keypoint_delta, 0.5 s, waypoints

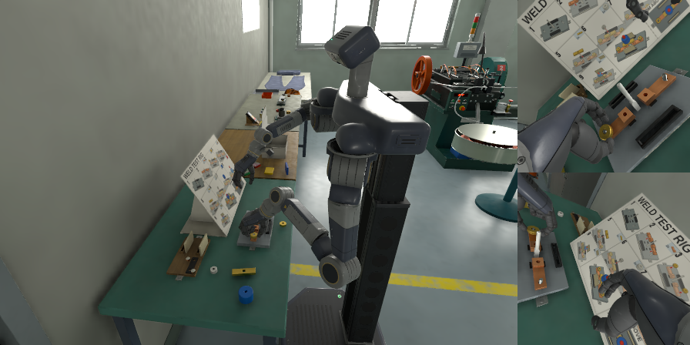R -76 691 1176, 0 100 0, -85 0 -52, 41, tips 15 19 125, 24 75 126, 6 74 125, -10 40 66, -21 39 60. L -32 762 903, 1 100 0, 95 -1 -31, 30, tips 15 -27 123, 23 -72 125, 6 -72 124, -10 -40 65, -21 -39 59. Base. Camera 805, -1 47 88, 100 2 0

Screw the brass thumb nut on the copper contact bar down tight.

R500500501504500502496500497t500500500i500500500m500500501r500500500l500500500 L500500500503500533495499468t500506502i500506501m500507501r500500500l500500500 B500500500
